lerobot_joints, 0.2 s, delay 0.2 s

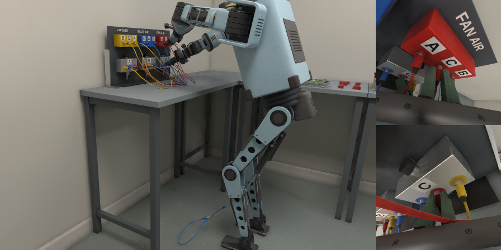R joints 116 40 -117 91 23 -26 -60, 693 -186 957, 81 31 -51, 1 -86 -50, 11. L joints 122 -10 -107 57 49 -41 -61, 691 -177 1091, 81 -38 -46, 0 -77 64, 11. Torso joints 446. Base. Camera -443 1465 1107, 49 -83 -28, -86 -52 3
{"right_j1.pos": 116.1, "right_j2.pos": 39.9, "right_j3.pos": -117.2, "right_j4.pos": 91.0, "right_j5.pos": 22.5, "right_j6.pos": -26.3, "right_j7.pos": -60.1, "right_grip.pos": 10, "left_j1.pos": 121.8, "left_j2.pos": -10.4, "left_j3.pos": -106.5, "left_j4.pos": 57.3, "left_j5.pos": 48.7, "left_j6.pos": -41.1, "left_j7.pos": -61.2, "left_grip.pos": 10, "t1.pos": 445.8, "forward.pos": 0.0, "left.pos": 0.0, "turn_left.pos": 0.0}

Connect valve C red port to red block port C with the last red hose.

{"right_j1.pos": 115.5, "right_j2.pos": 39.4, "right_j3.pos": -116.9, "right_j4.pos": 89.4, "right_j5.pos": 22.4, "right_j6.pos": -25.2, "right_j7.pos": -60.0, "right_grip.pos": 0, "left_j1.pos": 119.6, "left_j2.pos": -13.7, "left_j3.pos": -106.9, "left_j4.pos": 48.1, "left_j5.pos": 49.2, "left_j6.pos": -38.0, "left_j7.pos": -64.7, "left_grip.pos": 0, "t1.pos": 445.9, "forward.pos": -0.9, "left.pos": 0.2, "turn_left.pos": 0.0}
